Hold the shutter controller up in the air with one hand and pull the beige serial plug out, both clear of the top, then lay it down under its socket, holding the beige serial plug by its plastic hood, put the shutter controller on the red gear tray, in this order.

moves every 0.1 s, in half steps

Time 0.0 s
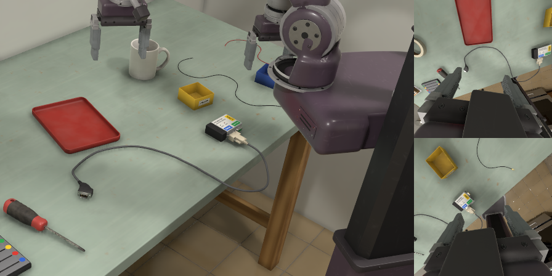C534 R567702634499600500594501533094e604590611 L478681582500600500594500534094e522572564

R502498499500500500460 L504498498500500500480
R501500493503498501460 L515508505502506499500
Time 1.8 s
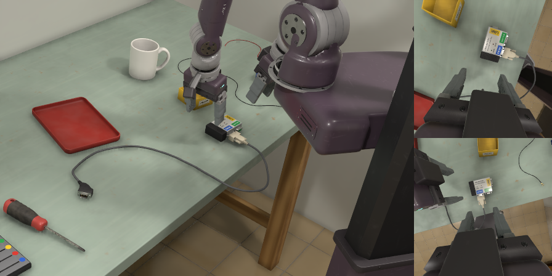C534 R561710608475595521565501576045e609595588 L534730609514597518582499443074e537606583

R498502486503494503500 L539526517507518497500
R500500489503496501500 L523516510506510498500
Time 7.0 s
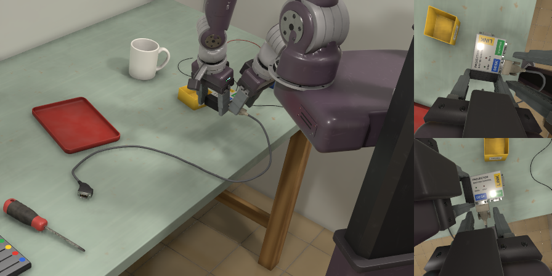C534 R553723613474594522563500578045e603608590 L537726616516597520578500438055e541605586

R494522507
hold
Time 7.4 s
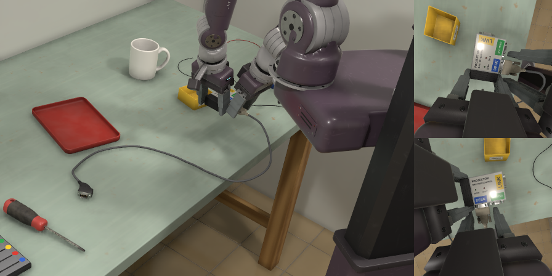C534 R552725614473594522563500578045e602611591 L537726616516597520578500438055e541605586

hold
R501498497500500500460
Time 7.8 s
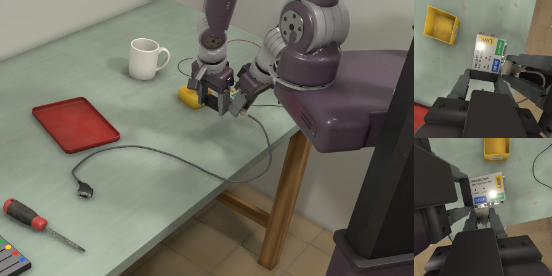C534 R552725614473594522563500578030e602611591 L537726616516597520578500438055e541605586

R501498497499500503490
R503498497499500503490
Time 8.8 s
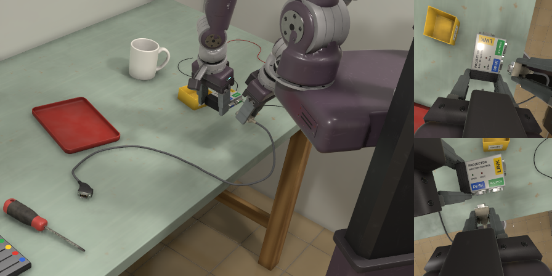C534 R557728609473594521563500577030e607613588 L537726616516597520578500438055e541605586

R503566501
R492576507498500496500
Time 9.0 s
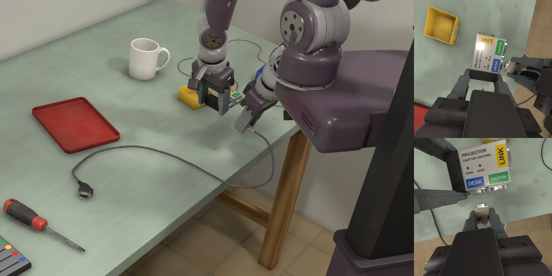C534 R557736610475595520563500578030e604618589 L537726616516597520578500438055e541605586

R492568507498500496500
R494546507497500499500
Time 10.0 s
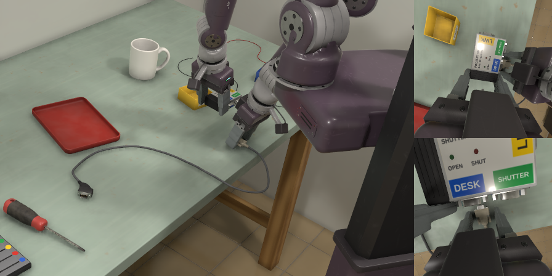C534 R555746611477595519563500578050e600629591 L537726616516597520578500438055e541605586

hold
R507482495
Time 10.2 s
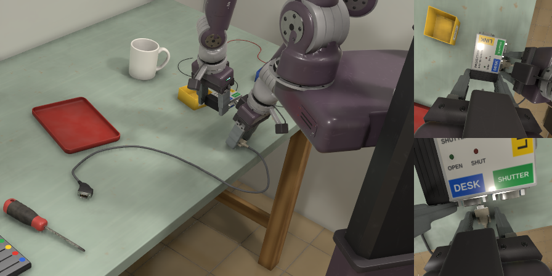C534 R556745611477595519563500578050e600629591 L537726616516597520578500438055e541605586

R513454490
R527426487
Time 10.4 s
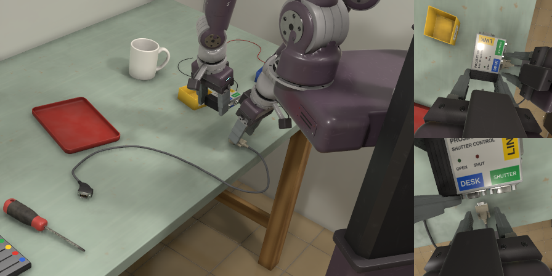C534 R557739610477595519563500578050e601625591 L537726616516597520578500438055e541605586

R542412485
R549410489
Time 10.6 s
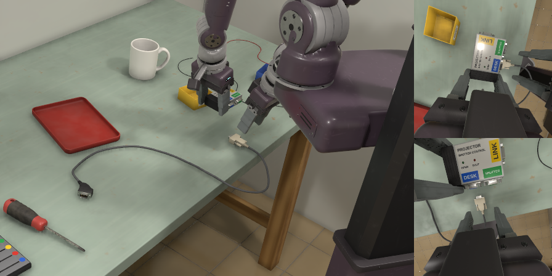C534 R562729609476595519563500578050e606616589 L537726616516597520578500438055e541605586

R553418492
R548432496 L483498496503496501500
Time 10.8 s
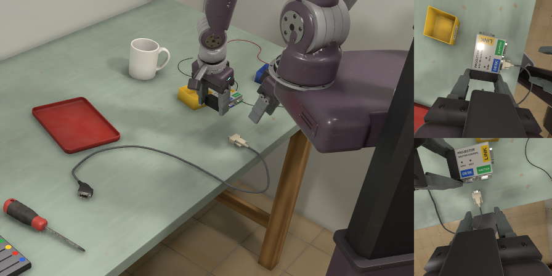C534 R567721608476595519563500578050e611607588 L537726616516597520578500438055e541605586

R538448498 L452498489502490499500
R524468497 L423498481500484500500
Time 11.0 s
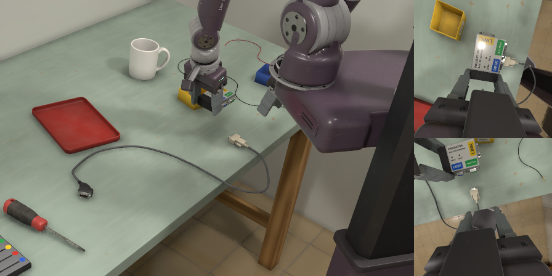C534 R570716608476595519563500578050e615601588 L531726615516596521581500442055e537605585

L400498478500478500500
L391498477500476500500
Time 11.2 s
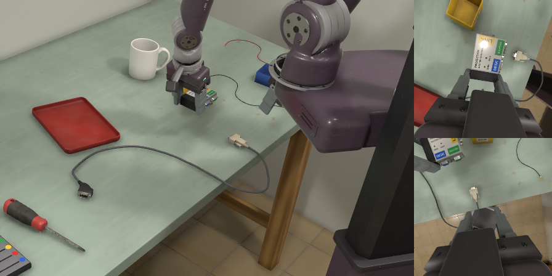C534 R571716608477595519563500578050e616599587 L519726612515596523586499449055e531606583

L391498477501478502500
R504498498 L393498476499478503500
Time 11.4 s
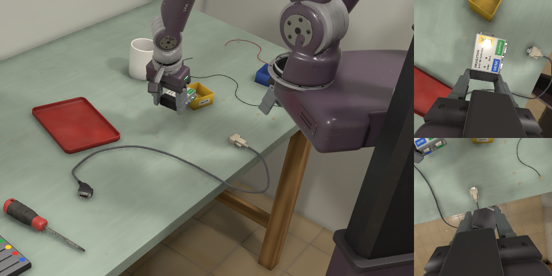C534 R570716608477595519563500578050e615599588 L507727610513596524589499455055e524607580

L393498475498476501500
L391496475501476502500
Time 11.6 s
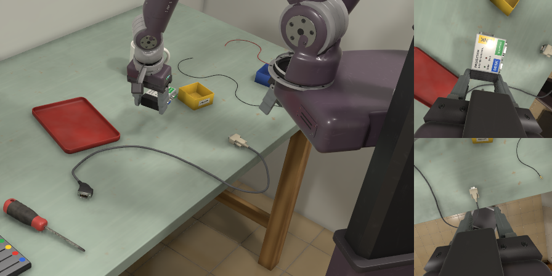C534 R571716608477595519563500578050e615599588 L495727607511596525593499464055e517608578

L389498476501476502500
L391498475501476502500
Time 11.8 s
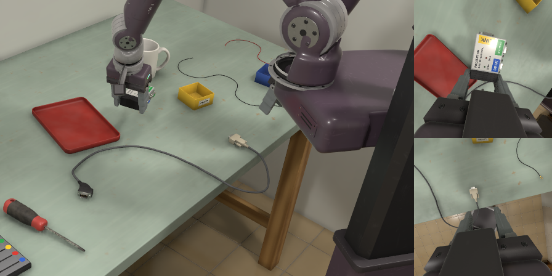C534 R571716608477595519563500578050e615599588 L483727605509596526596499472055e512610575

L391498475500476500500
L393496476501478502500
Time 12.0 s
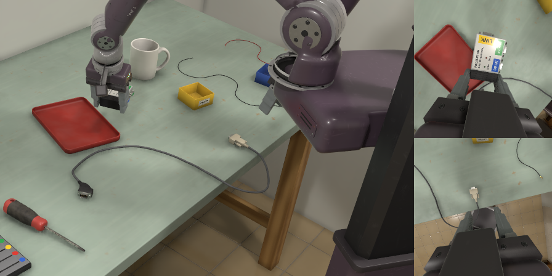C534 R571716608477595519563500578050e615599588 L472727602507596526598498480055e506614572

L393498476501478502500e456540477
L407512479501480502500e460550482
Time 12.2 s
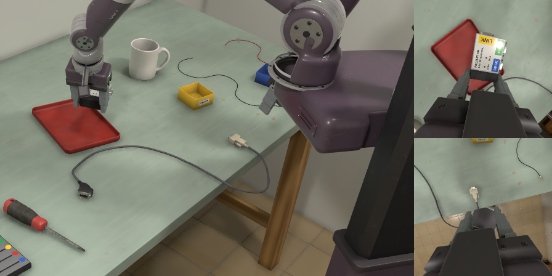C534 R571716608477595519563500578050e615599588 L463727600505596527599499486055e502618569

L429534484501484502500
L458550491501490502500
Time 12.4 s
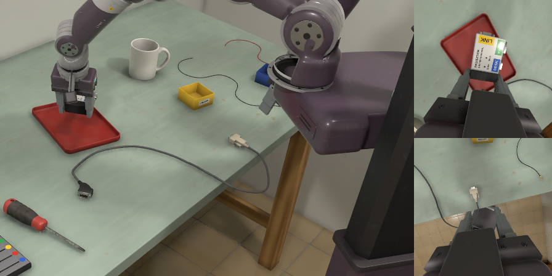C534 R571716608477595519563500578050e616599588 L453732598504596527600498493055e498625567

L481554497
L497554499
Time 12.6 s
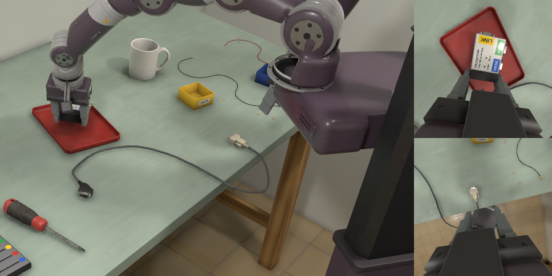C534 R571716608477595519563500578050e616599588 L452739598503596527600498494055e497632567

L503546501
L503534501
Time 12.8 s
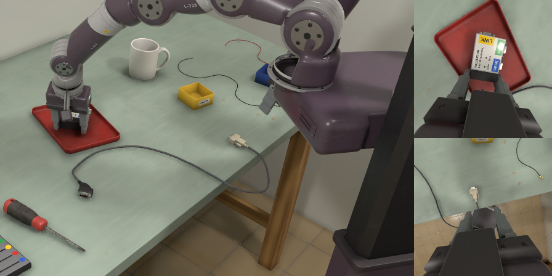C534 R571716608477595519563500578050e616599588 L452744598503596527600499494055e497638567

L503518501
L504506498
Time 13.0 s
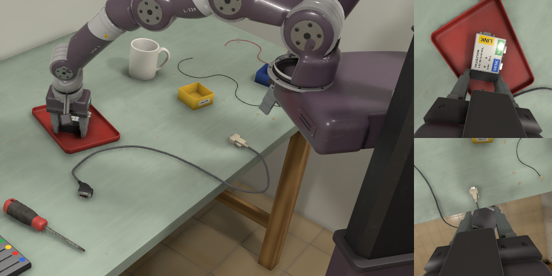C534 R571716608477595519563500578050e616599588 L452745598502596527600499494055e498641567

L504500498
hold
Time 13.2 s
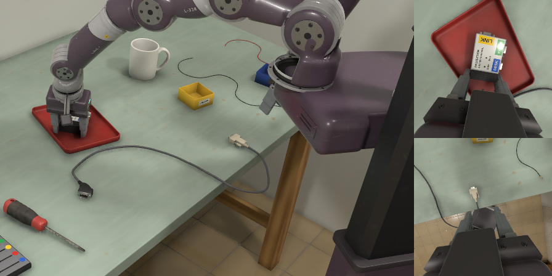C534 R571716608477595519563500578050e616599588 L452745598502596527600500494055e498641567

hold
L504500500500500500519
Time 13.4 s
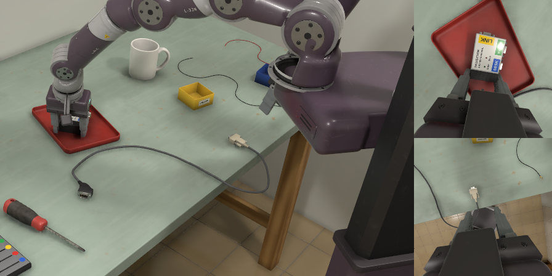C534 R571716608477595519563500578050e615599588 L452745598502596527600500494055e498641567

hold
hold
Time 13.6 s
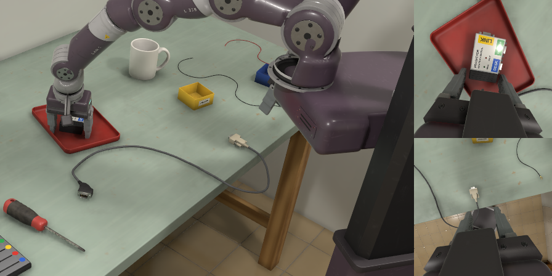C534 R571716608477595519563500578050e615599588 L452746598502596527600500494074e498641567

hold
L502480495
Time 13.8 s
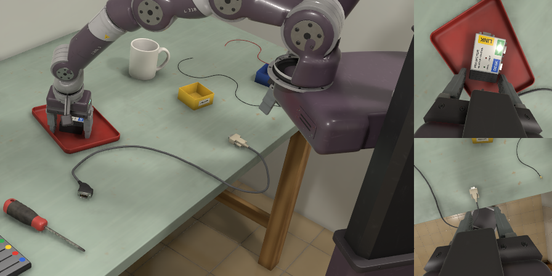C534 R571716608477595519563500578050e615599588 L452745598502596527600499494074e498641567

L503452486
L506424478
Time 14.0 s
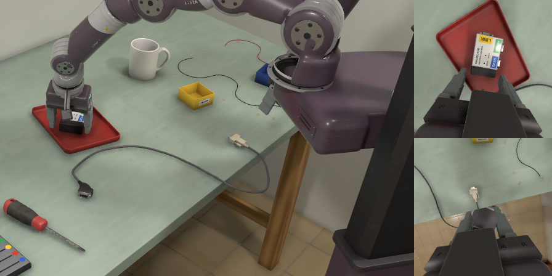C534 R571716608477595519563500578050e615599588 L452739596502596527600500494074e497636566

L515408472
L523404471
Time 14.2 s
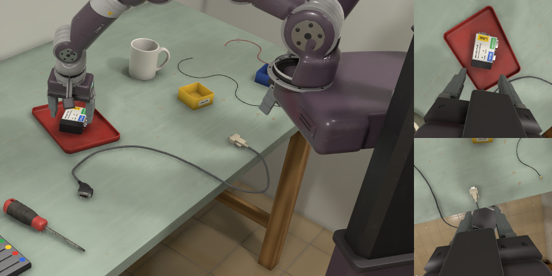C534 R571716608477595519563500578050e615599588 L454729593501596528600500494074e498625565

L528408473499500498500
L525422477
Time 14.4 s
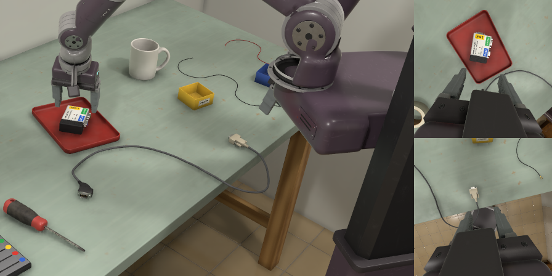C534 R571716608477595519563500578050e615599588 L456720591501596528600500494074e500615563

L521442483
L514464488
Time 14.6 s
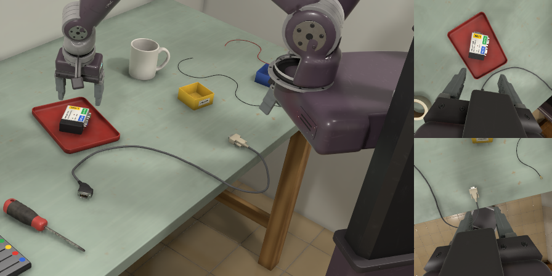C534 R571716608477595519563500578050e615599588 L458715589501596527600500494074e502608562

hold
L504494498
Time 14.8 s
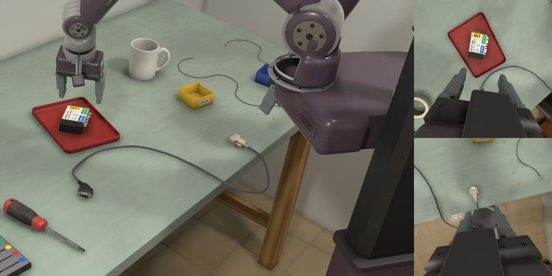C534 R571716608477595519563500578050e615599588 L458714589502596527600500494074e502607561

hold
hold
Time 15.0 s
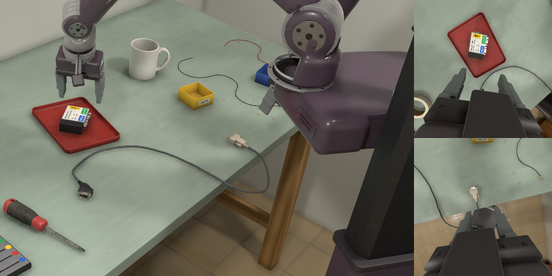C534 R571716608477595519563500578050e615599588 L458714589502596527600499494074e502606561

hold
hold
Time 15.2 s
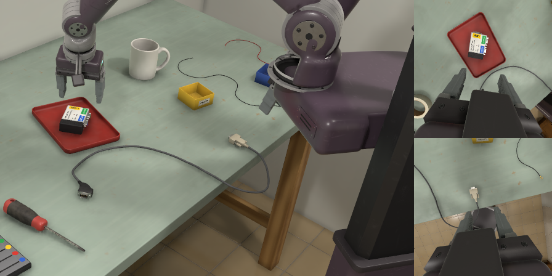C534 R571716608477595519563500578050e615599588 L458714589502596527600499494074e502606561

hold
hold
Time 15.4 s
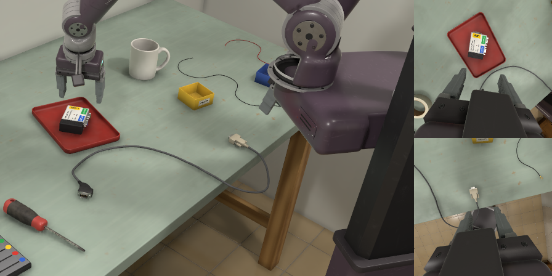C534 R571716608477595519563500578050e615599588 L458714589502596527600499494074e502606561

hold
hold
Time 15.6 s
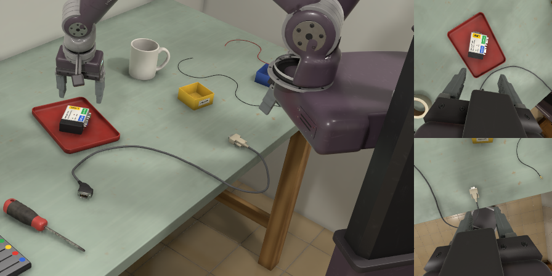C534 R571716608477595519563500578050e615599588 L458714589502596527600499494074e502606561

hold
hold
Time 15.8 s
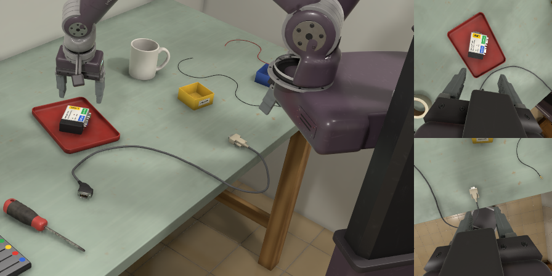C534 R571716608477595519563500578050e615599588 L458714589502596527600499494074e502606561

hold
hold
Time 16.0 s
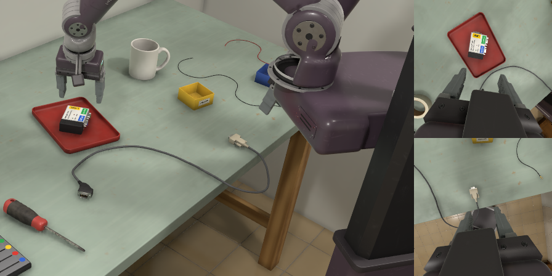C534 R571716608477595519563500578050e615599588 L458714589502596527600499494074e502606561

hold
hold
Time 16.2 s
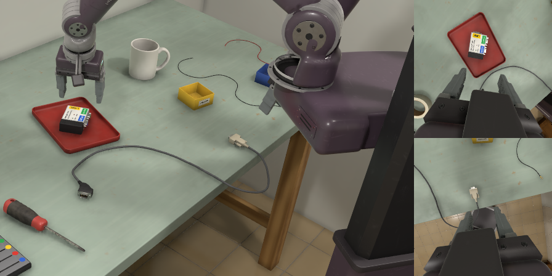C534 R571716608477595519563500578050e615599588 L458714589502596527600499494074e502606561

done
